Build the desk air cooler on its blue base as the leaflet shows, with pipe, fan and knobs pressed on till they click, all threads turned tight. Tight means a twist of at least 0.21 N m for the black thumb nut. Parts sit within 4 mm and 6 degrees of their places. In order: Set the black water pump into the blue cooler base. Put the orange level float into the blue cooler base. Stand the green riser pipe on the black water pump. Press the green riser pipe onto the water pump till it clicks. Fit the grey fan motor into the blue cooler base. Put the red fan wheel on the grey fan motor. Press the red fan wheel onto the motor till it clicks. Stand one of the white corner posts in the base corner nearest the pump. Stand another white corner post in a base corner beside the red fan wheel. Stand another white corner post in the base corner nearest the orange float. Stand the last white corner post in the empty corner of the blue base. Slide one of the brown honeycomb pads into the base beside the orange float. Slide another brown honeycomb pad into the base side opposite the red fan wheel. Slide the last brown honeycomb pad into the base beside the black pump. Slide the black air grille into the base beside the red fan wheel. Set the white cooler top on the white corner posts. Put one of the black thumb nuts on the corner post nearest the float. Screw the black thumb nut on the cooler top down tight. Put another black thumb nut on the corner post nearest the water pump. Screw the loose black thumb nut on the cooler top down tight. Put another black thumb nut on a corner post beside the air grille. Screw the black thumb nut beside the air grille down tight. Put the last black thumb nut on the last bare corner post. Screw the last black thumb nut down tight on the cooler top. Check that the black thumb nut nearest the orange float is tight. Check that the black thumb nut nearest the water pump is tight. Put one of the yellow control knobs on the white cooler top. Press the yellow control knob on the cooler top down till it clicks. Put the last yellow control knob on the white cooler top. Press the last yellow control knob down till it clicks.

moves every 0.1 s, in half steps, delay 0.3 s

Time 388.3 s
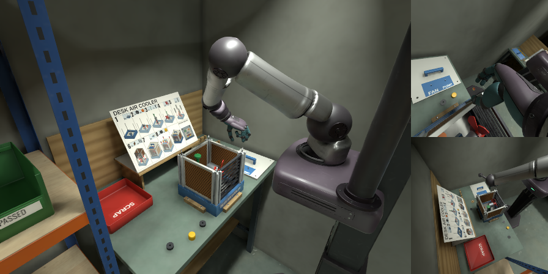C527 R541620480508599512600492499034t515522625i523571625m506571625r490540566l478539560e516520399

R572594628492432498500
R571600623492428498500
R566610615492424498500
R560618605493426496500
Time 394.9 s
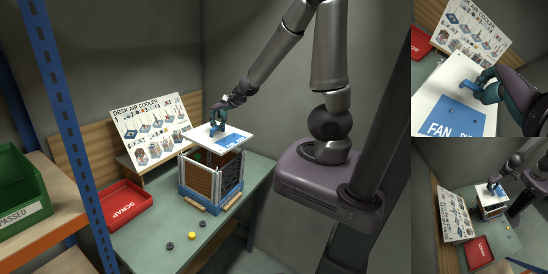C527 R513600464495600505425493566011t515534625i524559625m507560625r490543556l478541551e570479406

Rt503521492
hold
hold
R503504499498500499500
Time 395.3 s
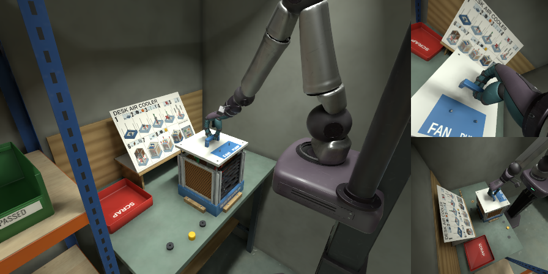C527 R510607461495600504422493562011t515534625i524559625m507560625r490543556l478541551e560482405

R503510499498502499500
R503514499
R502514501498502499500
R502516501
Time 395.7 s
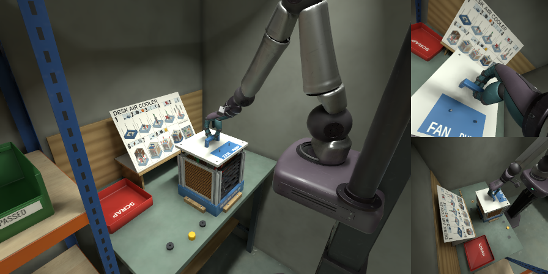C527 R510608460495600504422493562011t516534625i524559625m507560625r490543556l478541551e560482405

R503520499
R504518500
hold
hold
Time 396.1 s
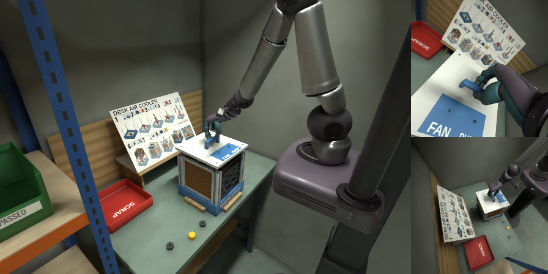C527 R509610460496600503422495563011t516534625i524559625m507560625r490543556l478541551e557484406

hold
hold
R503504499
R503510499
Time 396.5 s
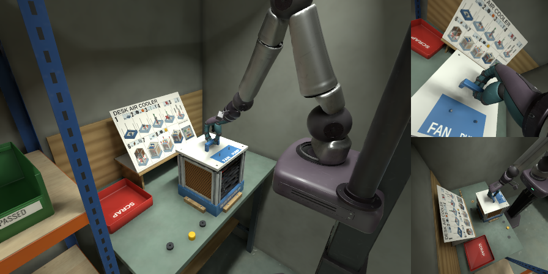C527 R510613461496600503422495563011t516534625i524559625m507560625r490543556l478541551e554485406

R503514499
R503516499
R503518499502498501500
R503518499
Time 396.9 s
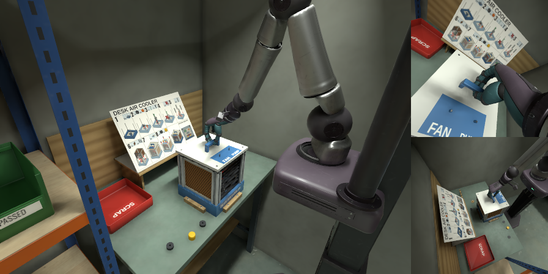C527 R510614460496600503422495563011t516534625i524559625m507560625r490543556l478541551e553486406

hold
hold
hold
hold
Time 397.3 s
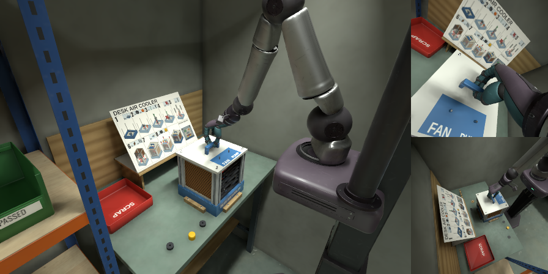C527 R510617460496600504422494562011t516534625i524560625m507560625r490543556l478541551e549488407

R504502500t502515495i498492498m499493497
Rt501505498i499497499m500497499
Rt500499500i500501500m500501500
Rt500497500i501503500m500503500
Rt500496500i500505500m500505500
Rt500486500i500515500m500515500r500498504l500500503
Rt500488500i500512500m500512500r500499504l500499503
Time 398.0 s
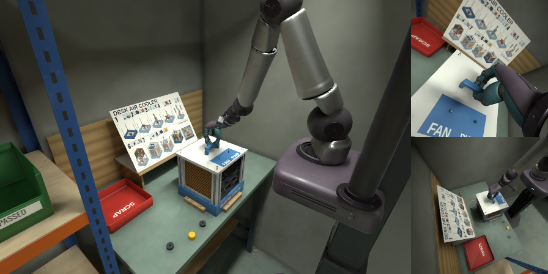C527 R510617460495600504422494562014t515532625i524561625m507561625r490543556l478541551e548488407

Rt500492500i500507500m500507500r500498507l501498506
Rl500499503
Rr500500504l500500503
R503494499r500500502l500500502
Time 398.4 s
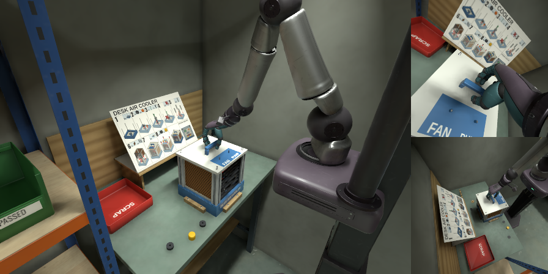C527 R510617461495600504422494562039t515520625i524574626m507574625r490541559l478541554e548489407

R503470499t500501500r500500502
R507442504499498502500r500500502l501500501
R525428525496494502500l501500501e602454520
R545428549495490501500e612458540
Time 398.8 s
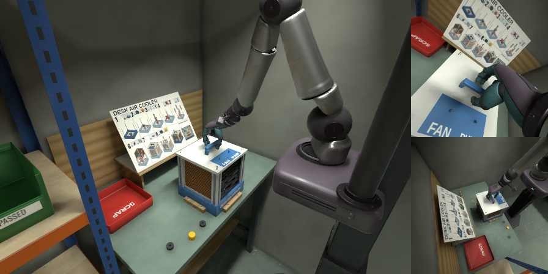C527 R510617461495600504422494562040t515519625i524574626m507574625r490540564l478540558e548489407

R567448578493484503500e589476561
R586480601491478504500e549500581
R598522611489474503500e508526610
R599562610486470501500e476554640
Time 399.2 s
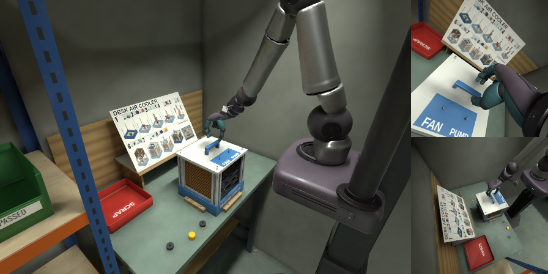C527 R513608464494600502420495560039t515520625i524574626m507574625r490541566l479540559e560483409

R590596602486470501500
R578620592485470502500
R564638576486472503500
R551650562486472503500
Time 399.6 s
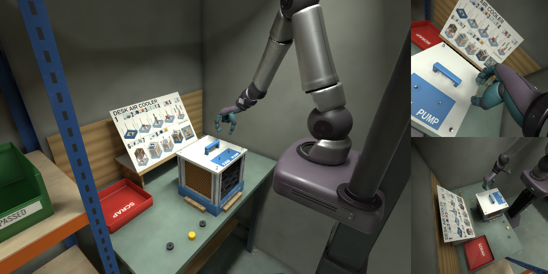C527 R526610480493600496413496549039t515520625i524574626m507574625r490541566l479540559e564484423

R537658543487474502500
R524664529489474503500
R511666516490478501500
R506668506493482500500
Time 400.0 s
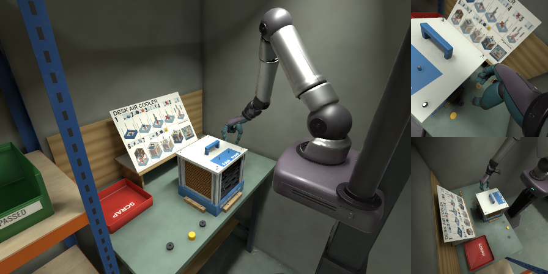C527 R535631492493599487407499536039t515520625i524574626m507574625r490541566l479540559e558501448

R500656500496488500500
R499636497
R499600497
hold
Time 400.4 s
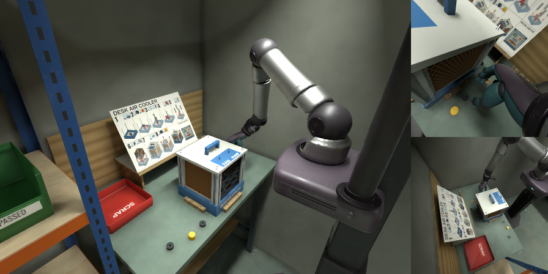C527 R537656495495598481403500525039t515520625i524574626m507574625r490541566l479540559e555523466

R502526497
R501508498
hold
hold
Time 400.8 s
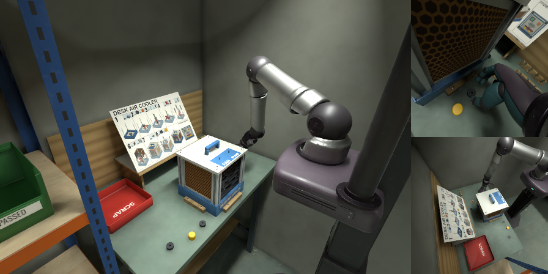C527 R537671495496598480403500523039t515520625i524574626m507574625r490541566l479540559e555539473

hold
R501520494
R503540490
R505552489499500502500
R502548492
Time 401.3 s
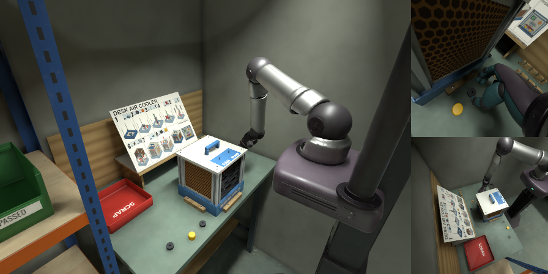C527 R537672495495598480403500523039t515520625i524574626m507574625r490541566l479540559e555540473

R500534496
hold
R501506498
hold
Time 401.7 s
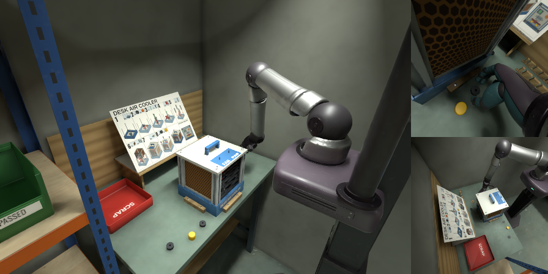C527 R537678494495598480403500523039t515520625i524574626m507574625r490541566l479540559e555546475

hold
hold
hold
Rt500506500i500494500m500495500
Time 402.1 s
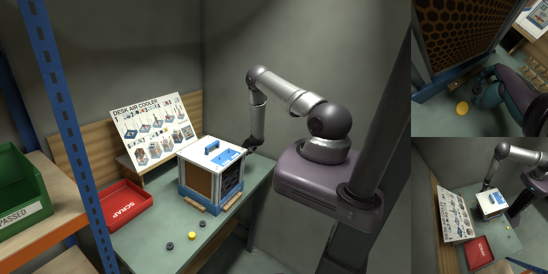C527 R537680493495598480403500523039t515520625i524574626m507574625r490541566l479540559e555548475

hold
Rt500505500i500494500m500495500
Rt500505500i500494500m500495500
Rt500505500i500494500m500495500
Rt500505500i500494500m500495500
Rt499500500m500497500
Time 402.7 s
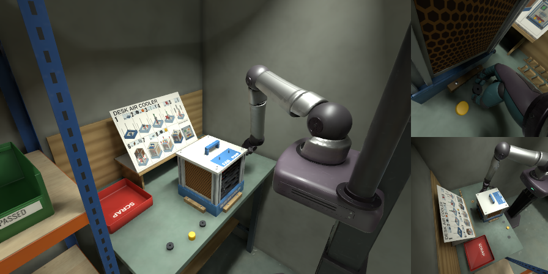C527 R537680493495598480403500523028t515525625i524568626m507569625r490541566l479540559e555548475

Rt500507498i499497499m499497499r500500499
Rt501514496i499495498m499495498r500500497l500500498
Rt502520494i499493497m499493497
R501482498t502518494i499492497r500500497l501500497
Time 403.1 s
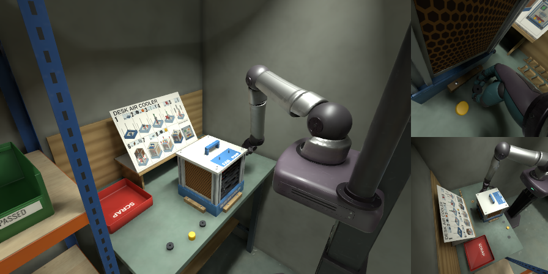C527 R537680493495598480403500523022t515527625i524563626m507565626r490541566l479540559e555548475

R501450498i498491497m500491496r500500497
R500408500l501501498
R498370499t501517495r500500497l500500498
R494344499500498500500
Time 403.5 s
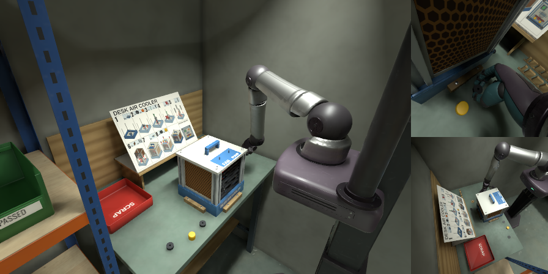C527 R537680493495598480403500523019t515530624i524562625m506565626r490540563l479540557e555548475

R490330497r500501497l500500498
R485326498
R480326497
R471328498r500501498l500501498
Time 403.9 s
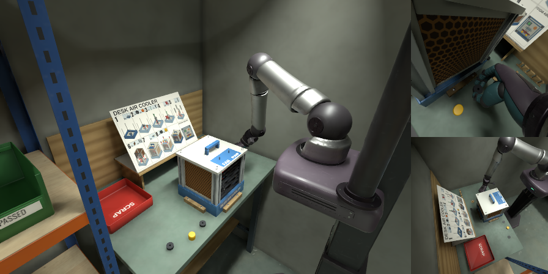C527 R537664494495598480403499523019t515530624i523562625m506564625r490540560l479540554e555533471

R459330498498498499500
R441338501498496499500
R417350501r500501499l500501499
R395380504500494500500
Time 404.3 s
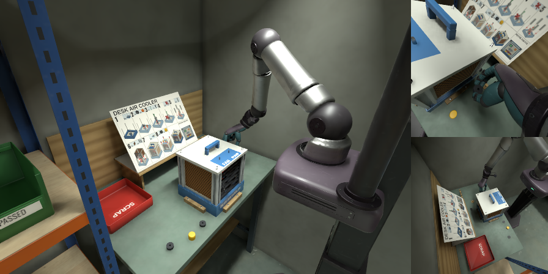C527 R534638494495598480402499522019t515530624i523562625m506564625r490541558l478540552e555513458

R371420504500490500500
R379468503500490500500
R407516502500490500500
R446538500
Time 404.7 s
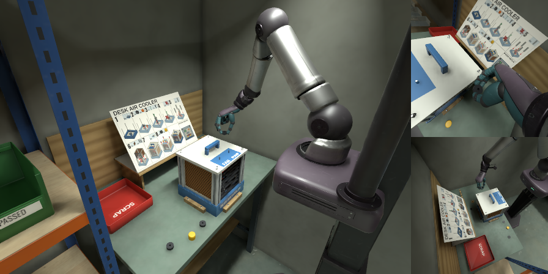C527 R523615494496598480402500520019t515530624i523562625m506564625r490543556l478542551e554500444

R477534500
hold
R498506499
hold
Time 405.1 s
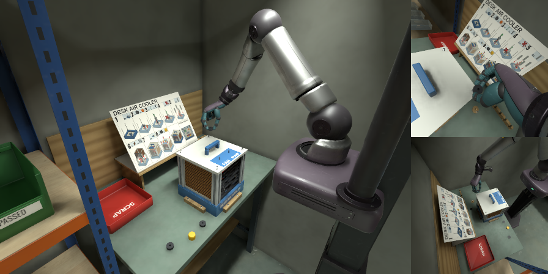C527 R507613495497598479401501515019t515530624i523562625m506564625r490543556l478542550e548502443

hold
hold
R502504497e506500506
R503510495502500501500
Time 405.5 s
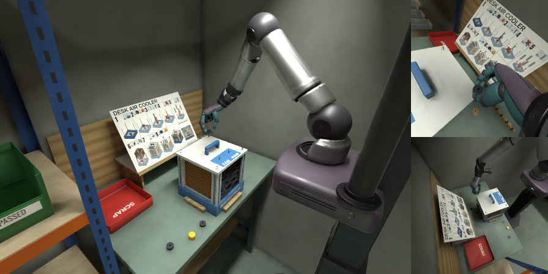C527 R506616495497598479401500515019t515530624i523562625m506564625r490543556l478542550e547504444

R503518495
R502524497
R501526498
R503524499
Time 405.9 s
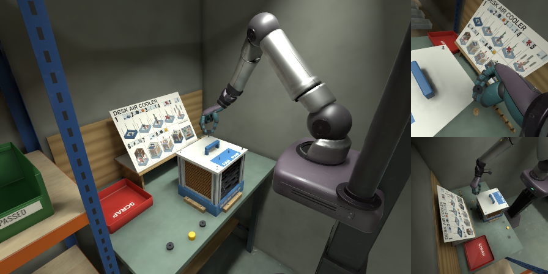C527 R506617495497598480401500515019t515530624i523562625m506564625r490543556l478542550e547504444

hold
hold
hold
hold
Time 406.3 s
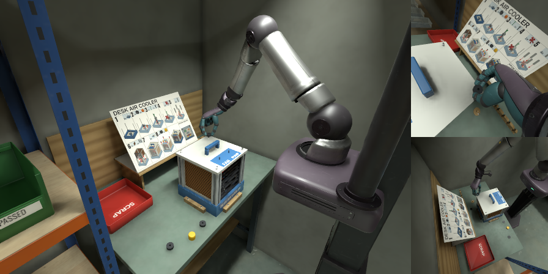C527 R506621494497598480401500515019t515530624i523562625m506564625r490543556l478542550e547506446

Rt500509498i500496499m500496499
Rt500501500i500500501m500500501
Rt500498500i500502500m500502500
Rt500496500i499504500m500504500
Rt500492499i500509499m500508499r500499502l500499501
R501500498t500493500i500509500m500507500r500497503l501498505
Rt500496500i500506500m500504500r500498506l500499504
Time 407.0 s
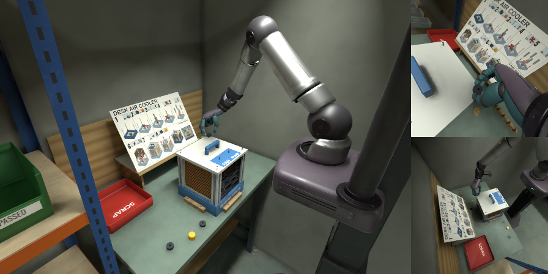C527 R506621495497598480401500515023t515527624i524564626m506566625r490543556l478542550e547506446

Ri500502500r500499504l500500504
R501498498505500499500r500500503l501499504
R502494497515500498500r500500502
R500492496526500495500r500500502l501499503
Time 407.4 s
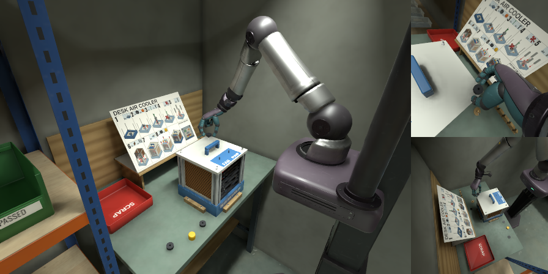C527 R506621494497598480401500515038t515520624i523573625m506573625r490540561l478540555e547506446

R501494494534500495500r500500502
R500494496533500496500r500500502
R502498497r500500502
R504498498513500498500
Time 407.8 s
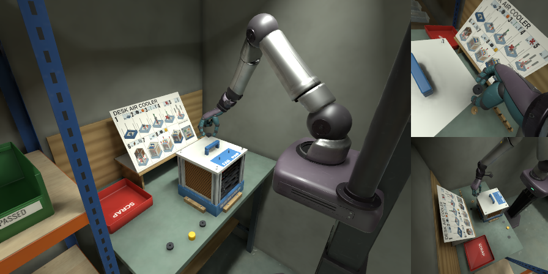C527 R506621495498599488401500515038t515520624i523573625m506573625r490540564l479539559e547505444

hold
hold
R501498498
hold
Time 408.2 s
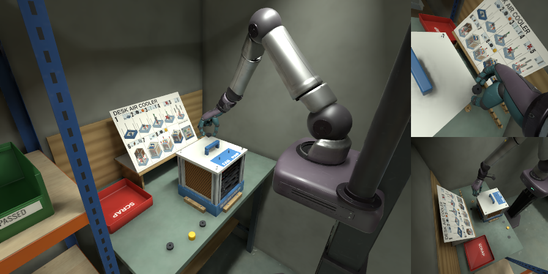C527 R506621495500600500401500515038t515520624i523573625m506573625r490540566l479539559e548501440

R501500498500486500500t500503500i500499500m500499500
R503500499500464500500t501508499i500496500m500496500r500500499l500500499
R502500501500432500500t500503500i500499500m500499500r499500500l500500501
R502500501500398500500t500498500
R503500499498372499500r500500501l500500501
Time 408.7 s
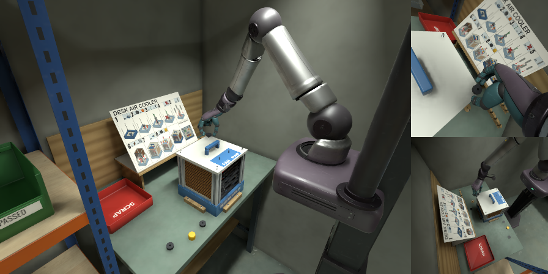C527 R506621494500600500401500514037t515521624i523573625m506573625r490540566l479539559e548501440

R505500499498358499500
R505500499498352499500
R507500500498350499500
R505500499498348499500
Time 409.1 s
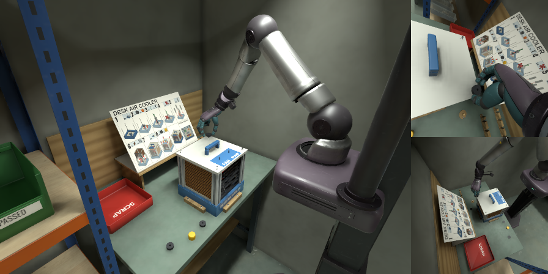C527 R505621495500600501404500471034t515523624i523571625m506572625r490540566l479539560e546507446

R505500499498348499500e458584523
R504500498498348499500
R503498499500348500500e426574471
R503498499500348500500e402570433
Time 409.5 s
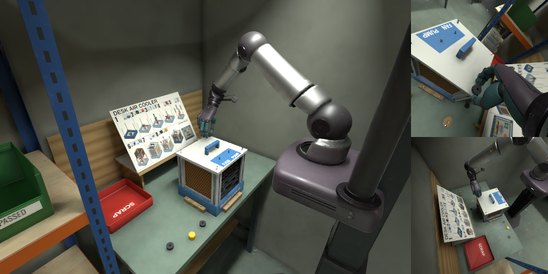C527 R506621495500600500453500412035t515522624i523572625m506572625r490540566l479539560e541519453

R501498498501348498500e388564396
R498498496501348498500e387558370
R498498496501348498500e393552348
R499496497499348497500e406550328
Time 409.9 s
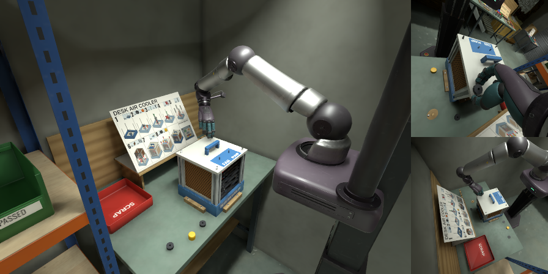C527 R506621495499600500530500405035t515522624i523572625m506572625r490540566l479539560e532530451

R501494498501346498500e417552314
R501494498501346498500e433558302
R503492499502346501500e453554305
R502490501503346499500e474538320
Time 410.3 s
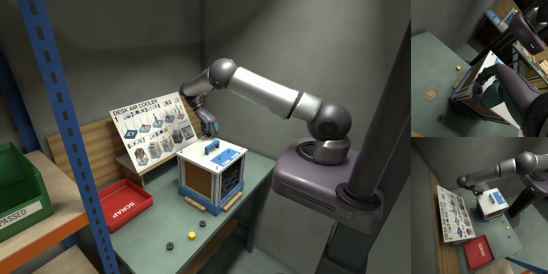C527 R506622495499600500589500454035t515522624i523572625m506572625r490540566l479539560e516537431

R502490504503346502500e497496348
R504490505504346500500e518444387
R507492504503346502500e537392436
R506494501504364500500e548368482
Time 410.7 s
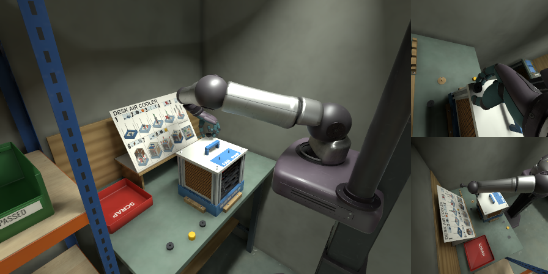C527 R506622494500600498595501532035t515522624i523572625m506572625r490540566l479539560e507545403

R507498500504394500500
R505500499506430501500
hold
hold
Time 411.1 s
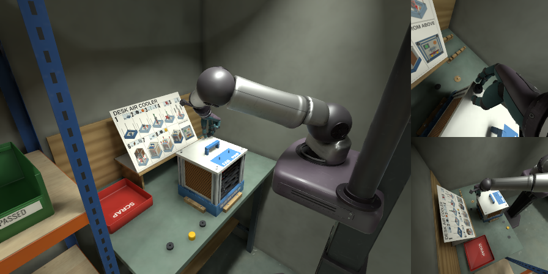C527 R505621495500600497544502590035t515522624i523572625m506572625r490540566l479539560e510533390

hold
hold
hold
hold
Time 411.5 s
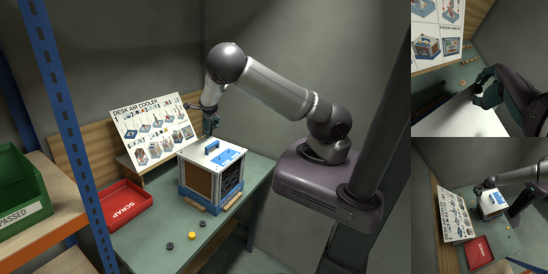C527 R506622495501600500515500599035t515522624i523572625m506572625r490540566l479539560e515522393

hold
hold
R504498500
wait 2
R505498503t500505500i500496500m500495500
R504498505499498502500
Ri500496500m500495500
R505498503499502502500t500503500i500496500m500495500
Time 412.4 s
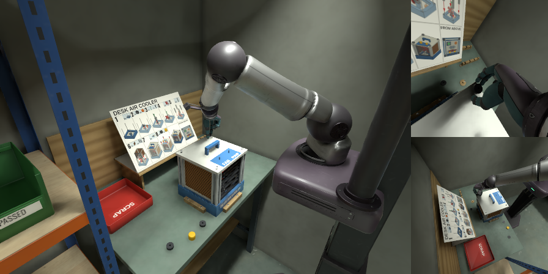C527 R506621494500600500515500599035t515522624i523572625m506572625r490540566l479539560e516522393

R506498501500524500500t500503500i500496500m500495500
R504498500500550500500t500499500i500495500m500495500
R502498501498586499500i500495500m500495500
R502500501498616499500t500502500i500499500m500499500
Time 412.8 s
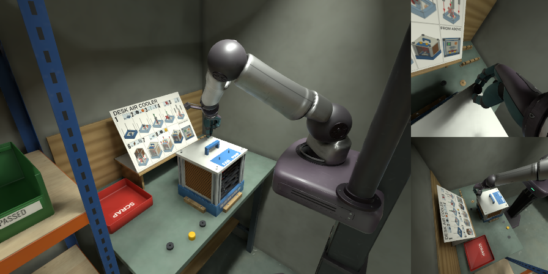C527 R506621495500600500514500599025t515526624i523567625m506566625r490540566l479539560e516521394

R503500499498636499500t501509498i499498499m500497498r500500499l500500499
R504500498501646498500t501515497i499495498m500493497r500500497l501500497
R504498498501650498500t502518495i499493497m499491495
R505498499499650497500t503516496m499490496r500500497l501500497
